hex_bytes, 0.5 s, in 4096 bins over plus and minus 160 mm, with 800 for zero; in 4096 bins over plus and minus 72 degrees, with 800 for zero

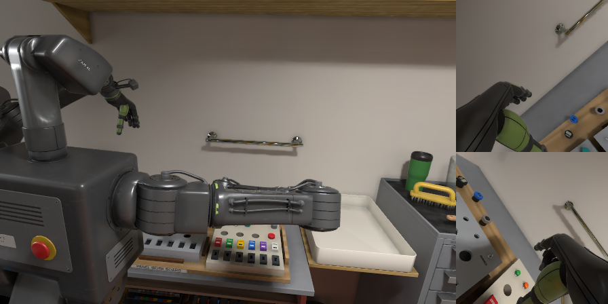R -34 510 890, 10 92 37, -30 -33 89, 72, tips 15 -12 123, 15 106 124, 6 44 75, -10 40 66, -21 39 60. L -365 254 1027, 0 100 0, -22 0 -98, 96, tips 15 12 123, 21 -106 124, 4 -106 125, -13 -107 122, -28 -104 102. Base. Camera 681, 1 31 95, 100 -3 0

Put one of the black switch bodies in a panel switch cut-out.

8944318A49D78AC9F2411800800800800800800800800800800800800800800800800800800800800800000800800800800800800800800800800800800800800800800800800
